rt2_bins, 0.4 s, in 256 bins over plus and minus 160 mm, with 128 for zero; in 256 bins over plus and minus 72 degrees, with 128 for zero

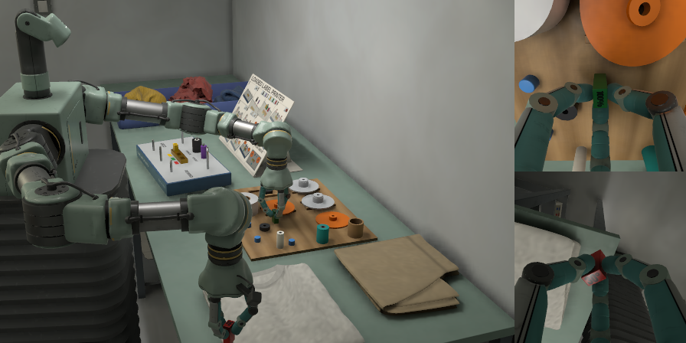R 461 -568 168, 0 0 -100, -100 0 0, 10, tips 0 -15 146, 9 5 146, -12 7 147. L 631 120 45, 0 0 -100, 74 67 0, 10, tips 0 14 146, 12 -8 147, -10 -5 146. Base. Camera 440 -1469 866, 8 92 -40, 100 -8 0

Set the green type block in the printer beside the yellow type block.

0 131 193 131 128 128 140 255 128 128 128 128 128 128 128 128 128 121 131 177 128 128 124 255 128 128 128 129 130 129 128 128 128 128 128 128
